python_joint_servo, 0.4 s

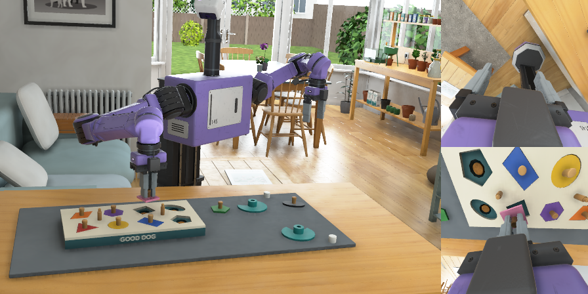R joints 124 118 69 116 -51 -133 66, 308 -546 102, 1 0 -100, -30 -96 0, 13. L joints 168 72 35 131 -23 -116 89, 350 280 228, 0 0 -100, 0 -100 0, 94. Torso joints 804. Base. Camera 1431 -1553 658, -62 74 -26, 75 66 5
right.servo_j([2.168, 2.063, 1.205, 2.031, -0.889, -2.321, 1.150])
right.gripper.move(0.013)
left.servo_j([2.932, 1.260, 0.619, 2.289, -0.402, -2.030, 1.546])
left.gripper.move(0.094)
torso.move(0.804)
base.move(0.000, 0.000, 0.000)

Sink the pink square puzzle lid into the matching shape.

right.servo_j([2.199, 2.112, 1.143, 2.023, -0.972, -2.282, 1.033])
right.gripper.move(0.000)
